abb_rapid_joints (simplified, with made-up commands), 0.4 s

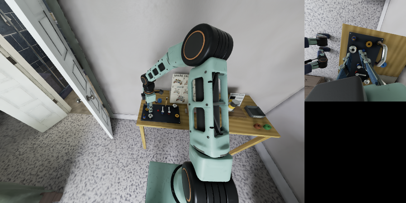R joints -5 40 28 103 -27 42 -69, 479 213 118, 2 0 -100, 90 44 1, 29. Torso joints 299. Base. Camera -2 143 739, 66 7 -75, 10 -99 0
MoveAbsJ [-4.6,40.3,27.6,103.5,-27.5,42.1,-69.2], v10, fine, tool0;
g_MoveTo 29.5;
Set_torso [298.7];
Set_base [0.0,0.0,0.0];

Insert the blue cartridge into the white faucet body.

MoveAbsJ [-10.5,45.1,26.8,101.2,-30.3,40.2,-67.1], v150, fine, tool0;
